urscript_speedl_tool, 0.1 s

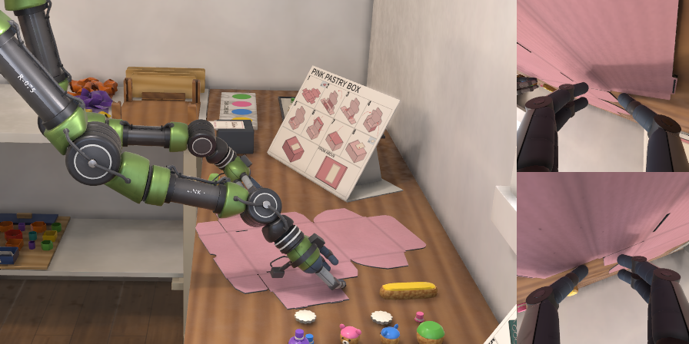R 187 806 1522, 62 63 46, -34 -31 89, 40, tips 0 -29 146, 12 28 147, -12 28 147. L 43 806 1879, 65 63 -42, 28 31 91, 41, tips 0 30 146, 12 -28 147, -12 -28 147. Base. Camera 1690, 1 36 93, 100 -3 0

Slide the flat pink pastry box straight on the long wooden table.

speedl(in_tool([0.092, 0.002, -0.109, 0.00, 0.00, 0.00]), a=5) # right
rq_move(172) # right
set_thumb([0.000, 0.000, 0.000]) # right
set_index([0.000, 0.000, 0.000]) # right
set_middle([0.000, 0.000, 0.000]) # right
speedl(in_tool([0.040, -0.038, -0.027, 0.00, 0.00, 0.00]), a=5) # left
rq_move(172) # left
set_thumb([0.000, 0.000, 0.000]) # left
set_index([0.000, 0.000, 0.000]) # left
set_middle([0.000, 0.000, 0.000]) # left
set_base([0.000, 0.000, 0.00])
